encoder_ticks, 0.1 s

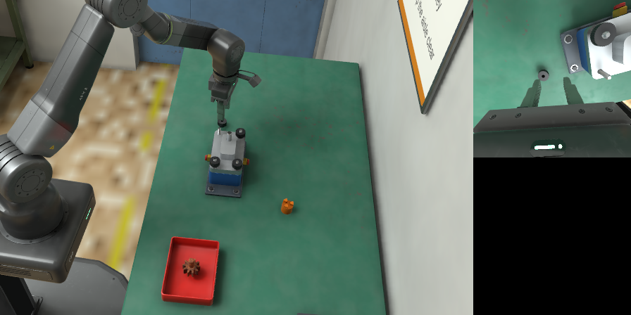R joints -54 53 69 -1 58 63, 464 438 86, 0 -1 -100, -16 -99 1, 42. Torso joints 513. Base. Camera 591 -696 1175, -4 66 -75, 99 14 6
1437,2648,2835,2042,2713,2766,42,513,0,0,2048

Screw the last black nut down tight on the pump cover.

1420,2683,2822,2046,2684,2695,42,513,0,0,2048
